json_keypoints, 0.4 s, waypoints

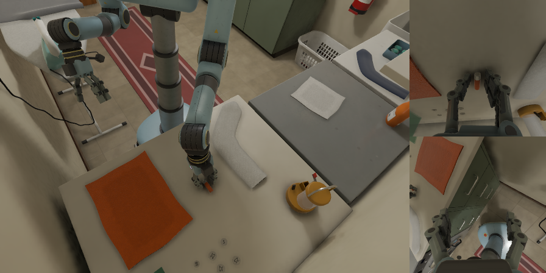R 423 -152 981, 46 30 -84, -13 -91 -40, 104. L 606 295 893, 14 23 -96, -70 71 7, 31. Camera 872 282 1602, -53 -2 -85, -17 98 8
{"right": {"points": [367.6, -188.6, 1081.6, 430.5, -96.0, 1006.0, 414.7, -208.6, 956.6]}, "left": {"points": [588.6, 266.8, 1008.2, 587.9, 312.9, 894.6, 623.3, 276.6, 891.0]}}

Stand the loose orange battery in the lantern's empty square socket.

{"right": {"points": [367.7, -188.6, 1081.6, 430.6, -96.0, 1006.0, 414.8, -208.6, 956.6]}, "left": {"points": [588.7, 267.6, 1006.8, 599.0, 302.3, 892.0, 613.0, 288.0, 890.7]}}
